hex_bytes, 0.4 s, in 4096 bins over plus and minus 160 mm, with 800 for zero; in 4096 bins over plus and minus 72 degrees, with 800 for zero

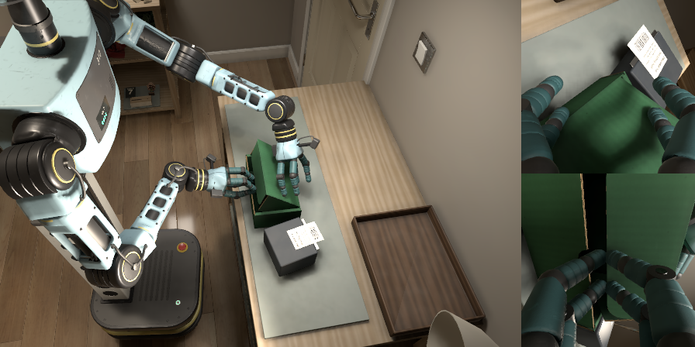R -13 972 652, 93 34 15, 34 -94 5, 0, tips 18 -9 132, 19 4 131, -19 4 130, -19 -9 133. L 119 956 641, 24 74 -63, -42 -50 -76, 88, tips 19 52 132, 19 -52 131, -19 -51 131, -19 52 131. Base. Camera 1086, 1 82 58, 100 -2 0

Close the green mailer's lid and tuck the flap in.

7FF8137F7885800803FFF80080F8028007D97F48007DA7FB8008207F07E880A7F1827853848374800800800800800800800800800800800800800800800
